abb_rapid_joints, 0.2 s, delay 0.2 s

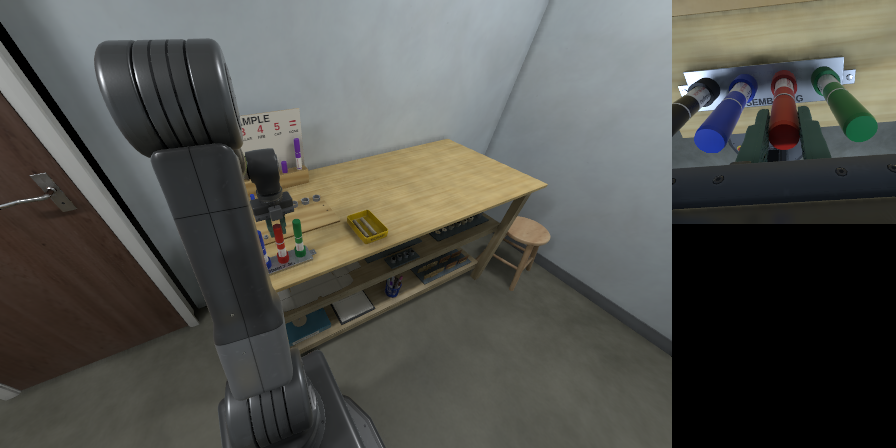R joints 9 27 92 0 61 -8, 487 -135 963, 0 0 -100, -2 -100 0, 26. Torso joints 421. Base. Camera -93 -39 1471, 68 -35 -65, -46 -89 0
MoveAbsJ [9.1,27.3,91.9,0.0,60.9,-7.8], vmax, fine, tool0;
g_MoveTo 25.8;
Set_torso [420.8];
Set_base [0.0,0.0,0.0];

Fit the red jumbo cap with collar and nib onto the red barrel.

MoveAbsJ [9.1,28.7,92.9,0.0,58.5,-7.8], vmax, fine, tool0;
g_MoveTo 1.0;
Set_base [0.0,-0.1,0.0];
